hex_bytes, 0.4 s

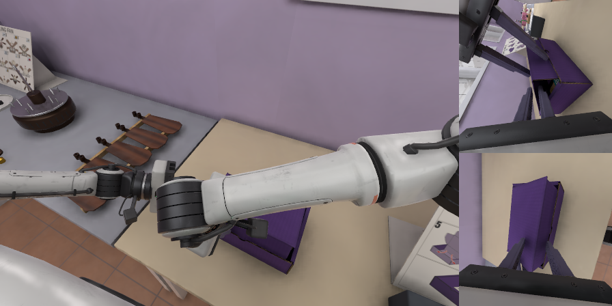R 3 455 243, 22 88 43, -41 48 -78, 56. L -24 461 310, 96 25 7, -23 94 -27, 16. Base. Camera 567, 0 71 70, 100 0 0

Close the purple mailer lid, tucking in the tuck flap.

8018377FF8008008007C37FF8026AA800800800D85800800800
